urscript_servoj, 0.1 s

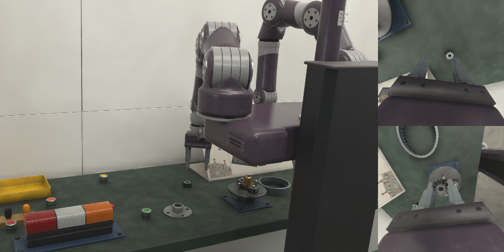R joints -10 36 38 108 7 -2 -88, 339 -142 149, 0 0 -100, -100 0 0, 33. L joints -22 68 21 61 0 31 -11, 495 12 92, -2 1 -100, 54 84 0, 57. Torso joints 942. Base. Camera -812 741 638, 86 -45 -26, -45 -89 6
servoj([-0.1741, 0.6251, 0.6630, 1.8905, 0.1284, -0.0420, -1.5283]) # right
rq_move(166) # right
servoj([-0.3881, 1.1835, 0.3696, 1.0650, -0.0004, 0.5408, -0.1865]) # left
rq_move(100) # left
set_torso([0.942])
set_base([0.000, 0.000, 0.0000])

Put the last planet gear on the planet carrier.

servoj([-0.2138, 0.5666, 0.8228, 1.7682, 0.0194, -0.0193, -1.3795]) # right
rq_move(193) # right
servoj([-0.3370, 1.2861, 0.3145, 0.9568, -0.0122, 0.5950, -0.3185]) # left
set_base([0.000, 0.000, 0.0002])
